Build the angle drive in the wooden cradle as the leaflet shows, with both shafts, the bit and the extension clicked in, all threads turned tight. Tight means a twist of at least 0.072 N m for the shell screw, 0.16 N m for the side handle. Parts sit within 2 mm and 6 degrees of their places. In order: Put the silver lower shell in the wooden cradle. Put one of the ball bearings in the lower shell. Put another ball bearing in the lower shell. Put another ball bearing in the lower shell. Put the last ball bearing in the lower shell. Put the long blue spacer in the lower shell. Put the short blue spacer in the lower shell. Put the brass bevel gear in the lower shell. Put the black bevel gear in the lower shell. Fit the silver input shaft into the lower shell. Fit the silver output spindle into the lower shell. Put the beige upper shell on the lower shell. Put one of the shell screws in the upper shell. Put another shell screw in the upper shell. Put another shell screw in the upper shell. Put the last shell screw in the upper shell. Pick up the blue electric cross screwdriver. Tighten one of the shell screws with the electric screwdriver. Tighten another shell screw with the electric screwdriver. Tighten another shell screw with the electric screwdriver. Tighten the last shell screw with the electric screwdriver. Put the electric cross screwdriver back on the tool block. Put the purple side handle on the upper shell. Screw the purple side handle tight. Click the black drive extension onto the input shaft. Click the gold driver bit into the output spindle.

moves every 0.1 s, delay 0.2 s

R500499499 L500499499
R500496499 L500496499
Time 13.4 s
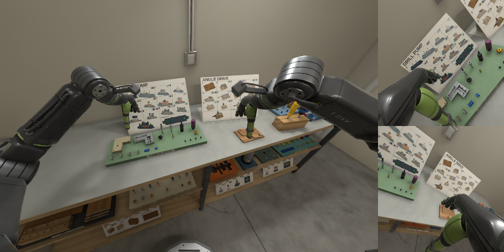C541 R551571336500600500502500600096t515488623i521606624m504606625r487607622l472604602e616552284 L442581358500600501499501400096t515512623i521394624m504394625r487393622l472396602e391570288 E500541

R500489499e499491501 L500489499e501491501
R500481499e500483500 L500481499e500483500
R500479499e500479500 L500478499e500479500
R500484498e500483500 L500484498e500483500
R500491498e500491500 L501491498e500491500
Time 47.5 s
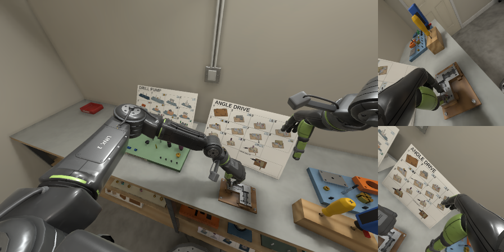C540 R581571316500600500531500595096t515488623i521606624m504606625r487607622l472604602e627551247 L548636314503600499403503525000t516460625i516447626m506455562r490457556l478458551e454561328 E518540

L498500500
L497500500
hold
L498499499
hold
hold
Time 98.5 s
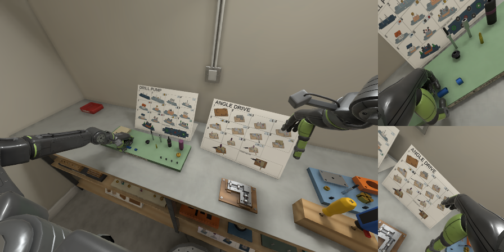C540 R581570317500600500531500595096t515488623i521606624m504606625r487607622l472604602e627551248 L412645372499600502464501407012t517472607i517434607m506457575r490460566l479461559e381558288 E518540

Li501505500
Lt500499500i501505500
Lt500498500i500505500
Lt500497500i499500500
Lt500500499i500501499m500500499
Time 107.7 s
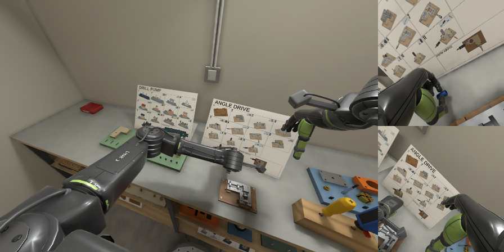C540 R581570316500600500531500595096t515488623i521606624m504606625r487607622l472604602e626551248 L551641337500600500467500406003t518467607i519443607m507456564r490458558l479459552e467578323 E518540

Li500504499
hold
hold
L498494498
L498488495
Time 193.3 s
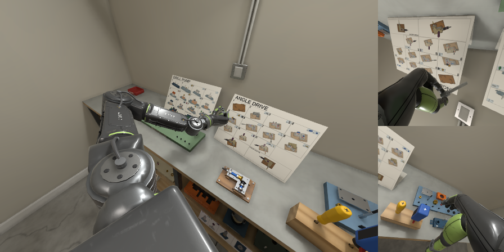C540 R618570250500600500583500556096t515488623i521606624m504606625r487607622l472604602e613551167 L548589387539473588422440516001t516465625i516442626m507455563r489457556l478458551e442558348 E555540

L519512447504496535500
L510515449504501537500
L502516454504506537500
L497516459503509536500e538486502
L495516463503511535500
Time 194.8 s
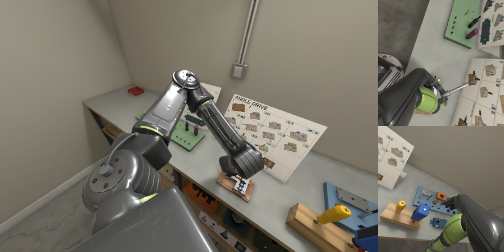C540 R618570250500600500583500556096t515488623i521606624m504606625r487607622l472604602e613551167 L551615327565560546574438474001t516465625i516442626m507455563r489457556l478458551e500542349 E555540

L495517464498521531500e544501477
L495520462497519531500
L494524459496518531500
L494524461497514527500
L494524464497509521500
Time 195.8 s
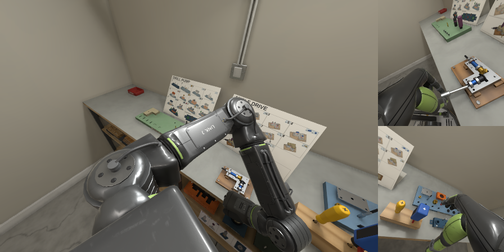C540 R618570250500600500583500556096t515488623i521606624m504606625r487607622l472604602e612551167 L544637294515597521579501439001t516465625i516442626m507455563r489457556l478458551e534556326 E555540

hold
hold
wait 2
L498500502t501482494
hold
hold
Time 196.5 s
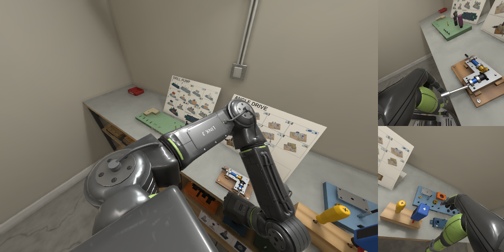C540 R618570250500600500583500556096t515488623i521606624m504606625r487607622l472604602e612551167 L544638294516597521579500439001t516465625i516442626m507455563r489457556l478458551e535556326 E555540

L498499500
hold
L499498500
L498495500
L498491500
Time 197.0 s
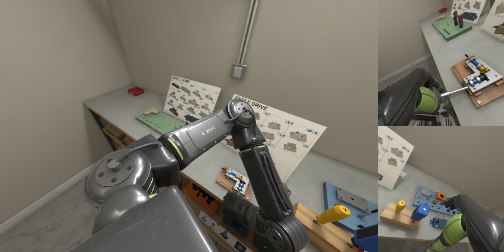C540 R618570250500600500583500556096t515488623i521606624m504606625r487607622l472604602e612551167 L544638294516597521579500439001t515465625i516442626m507455563r489457556l478458551e534556326 E555540

L496488501
L494488503
L489491509
L484495516
L482498520
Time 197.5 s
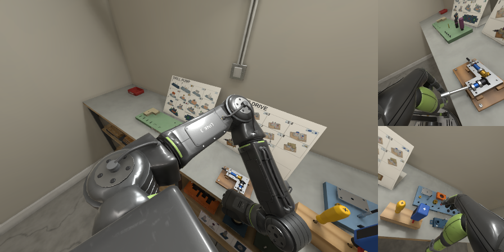C540 R618570250500600500583500556096t515488623i521606624m504606625r487607622l472604602e612551167 L542633295516597521579500439001t515465625i516442626m507455563r489457556l478458551e533553328 E555540

L481499520
L481499520
L481499520e482493514
L481499520
L481499519500499500500
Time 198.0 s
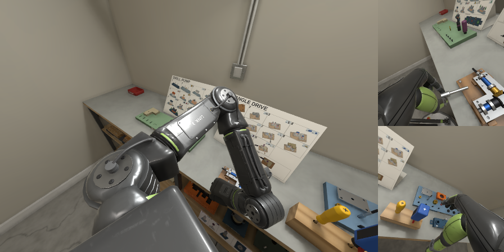C540 R618570250500600500583500556096t515488623i521606624m504606625r487607622l472604602e612551167 L533633306516597520579500439001t515465625i516442626m507455563r489457556l478458551e523550338 E555540

L481499520
L482500520
L484501520
L488502520
L492504520
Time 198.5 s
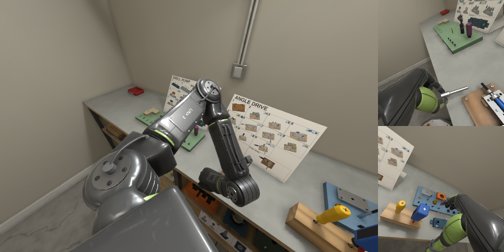C540 R618570250500600500583500556096t515488623i521606624m504606625r487607622l472604602e613551167 L524633316516597520580500440001t515465625i516442626m507455563r489457556l478458551e513548344 E555540

L495506519
L499507518
L501507516
L502507515501500500500
L501507515
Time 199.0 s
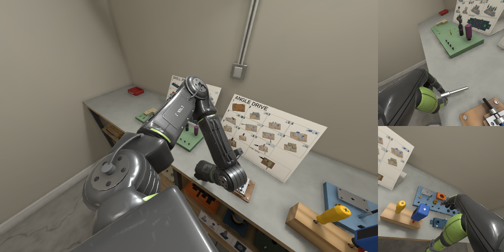C540 R618570250500600500583500556096t515488623i521606624m504606625r487607622l472604602e613551167 L522636326516597520580500440001t515465625i516442626m507455563r489457556l478458551e503547349 E555540

L501507513
L501505511e493504503
L500503506e494504503
Le498502501
hold
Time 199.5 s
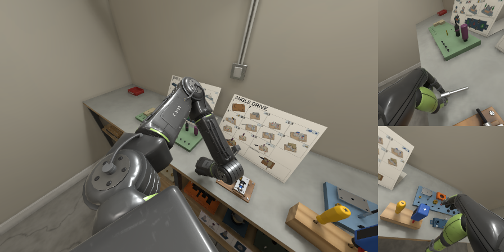C540 R618570250500600500583500556096t515488623i521606624m504606625r487607622l472604602e613551167 L523640333515597521580500439001t515465625i516442626m507455563r489457556l478458551e499549351 E555540

hold
hold
Lt503482494
L500499499
hold
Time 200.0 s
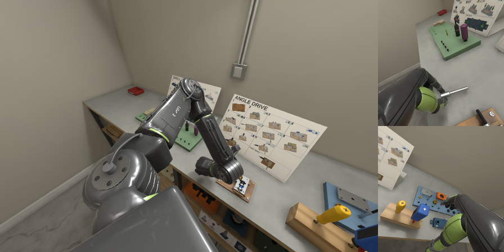C540 R618570250500600500583500556096t515488623i521606624m504606625r487607622l472604602e613551167 L523640333516597521580500439001t515465625i516442626m507455563r489457556l478458551e499549351 E555540

hold
L499499499
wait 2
L500501499
L500504499
L499506499
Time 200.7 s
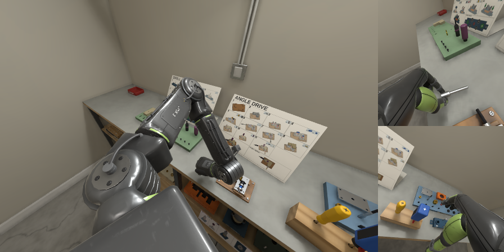C540 R618570250500600500583500556096t515488623i521606624m504606625r487607622l472604602e613551167 L523640333516597521580500439001t515465625i516442626m507455563r489457556l478458551e499549351 E555540

L499506499
L499506499
L499506499
L499506500
L499506500t502486495i503514495
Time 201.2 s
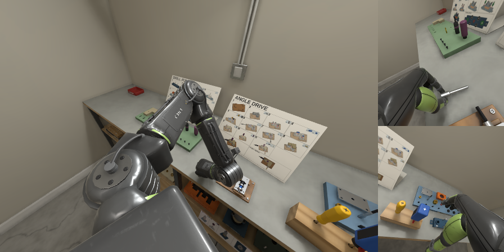C540 R618570250500600500583500556096t515488623i521606624m504606625r487607622l472604602e613551167 L523644333516597521580500439001t515465625i516442626m507455563r489457556l478458551e501552350 E555540

L499503499t501495499i501505499
Lt500501500i499499500
Lt500504500i499497499
Lt499506500i499496499
Lt499507500i499495499m500502503r500502503l501502504
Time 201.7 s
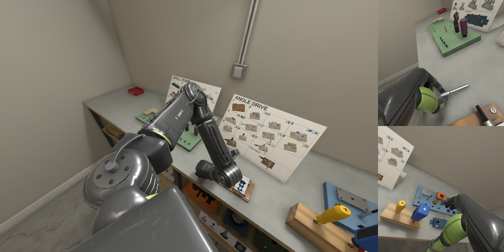C540 R618570250500600500583500556096t515488623i521606624m504606625r487607622l472604602e613551167 L524645333516596521580500439003t516466625i516440626m507455563r489457556l478458551e501553350 E555540

Li499496500m500501503r501503504l500501503
Lt499507501m499501507r500502506l501502505
Li500500501m499500505r500501505l500501503
Lt499506501l500500503
Li500501500m500500502r500500502l500500502
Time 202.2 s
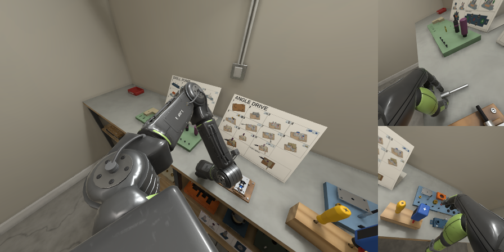C540 R618570250500600500583500556096t515488623i521606624m504606625r487607622l472604602e613551167 L524645333516596521580500439008t516469624i515435625m506457569r490460562l478460555e501553350 E555540

Lm500500502r500500502
Lt499503500m500500502r500500502l501500502
Lt498503501m500500502
L500500500m500500502l501500501
L501499501t499500500i500503499
Lt500493498i501510497m500500499r500500499l500500499
Lt502486496i502515495m500500497r500500497l500500497
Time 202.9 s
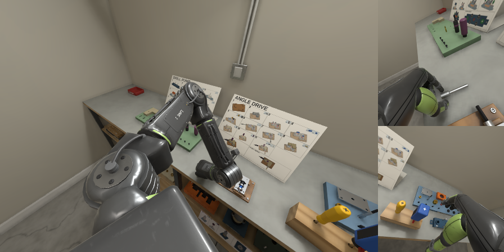C540 R618570250500600500583500556096t515488623i521606624m504606625r487607622l472604602e613551167 L524645333516597521580500439010t514471624i515437625m506457574r490460566l479460559e501553350 E555540

Lt502485495i502514495m500500497
Lt501493498i501506498m500500497r500500497l501500498
Lt500498500i500502500m500500497r500500497l501499498
Lm500500497l501499498
Lt500497499i500504499m500500497r500500497l500500498
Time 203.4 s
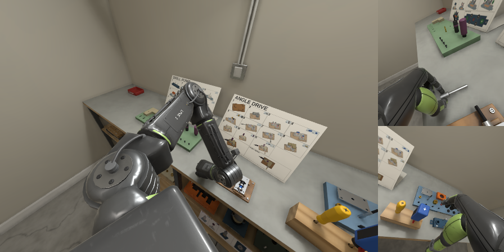C540 R618570250500600500583500556096t515488623i521606624m504606625r487607622l472604602e613551167 L524645333516597521580500439002t515467623i516443624m506457570r490460562l479460556e501553350 E555540

Lt501495499i501505499m500500497l500500498
Lm500500497r500499498l500500498
L499496500m500499498r500499498l500499498
L499492500t500495499i500506498m500499498
L499490500r500499499
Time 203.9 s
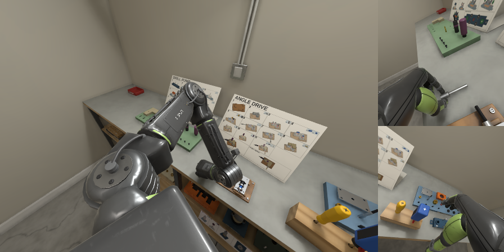C540 R618570250500600500583500556096t515488623i521606624m504606625r487607622l472604602e613551167 L524645333516597521580500439002t515467623i516443625m507456565r490460559l479460553e501553350 E555540

L499489499i501506498
L500489499
L500489499t501494499r500498499
L499490499
L499491500
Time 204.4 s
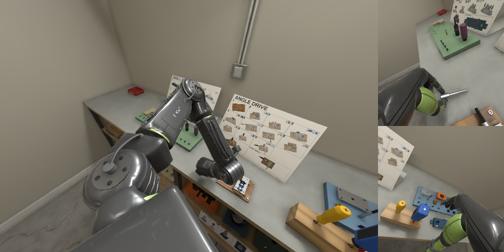C540 R618570250500600500583500556096t515488623i521606624m504606625r487607622l472604602e613551167 L524640333516597521580500439002t515467624i516444624m507455564r490458557l478459552e499549351 E555540

L499494500
hold
hold
hold
L499502500
L499505500
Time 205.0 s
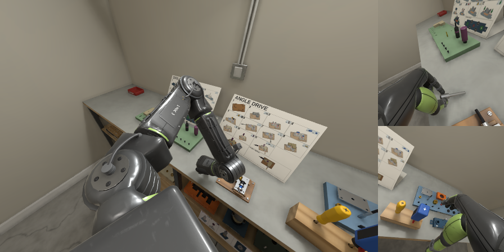C540 R618570250500600500583500556096t515488623i521606624m504606625r487607622l472604602e613551167 L524637333516597521580500439002t515467624i516444625m507455564r490457556l478459552e498547351 E555540

L499506499
L499507499
L499507499
L500507499
L500507500
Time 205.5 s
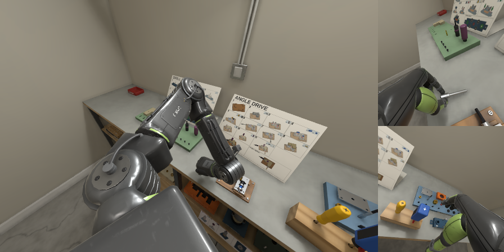C540 R618570250500600500583500556096t515488623i521606624m504606625r487607622l472604602e613551167 L524640333515596521580501440002t515467624i516444625m507455564r490457556l478459552e499549351 E555540

L499507500
L499507499
L499506499
L499503500
hold
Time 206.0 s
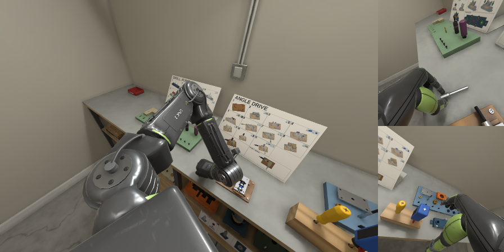C540 R618570250500600500583500556096t515488623i521606624m504606625r487607622l472604602e613551167 L524645333516597521580500439002t515467624i516444624m507455564r490457556l478459552e501553350 E555540

Lt501492498i501508498
Lt501490497i501509497
Lt501485495i502514495
Lt503475490i505524489m500500501
Lt505464481i508534479
